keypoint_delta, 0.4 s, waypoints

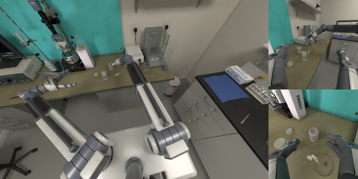R -202 607 750, -61 58 53, 66 0 76, 74, tips 0 -46 146, 12 45 147, -12 45 147. L -463 492 436, 78 7 62, 62 4 -78, 126, tips 0 75 145, 12 -74 147, -12 -74 147. Camera 1659, 0 83 56, 100 0 0

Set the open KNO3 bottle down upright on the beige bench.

done
